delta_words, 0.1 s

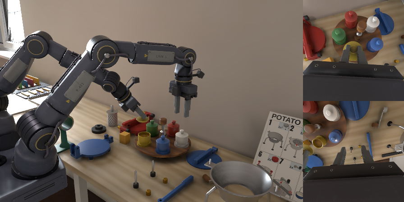R 125 425 1056, 0 100 0, 63 0 -78, 42. L -37 500 1205, 58 77 27, 42 0 -91, 18. Base. Camera 687, 0 34 94, 100 -1 0

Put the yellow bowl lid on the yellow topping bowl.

R right 0 tipaway 0 L right 7 down 23 near 11 cw 1 close 8 B500500500
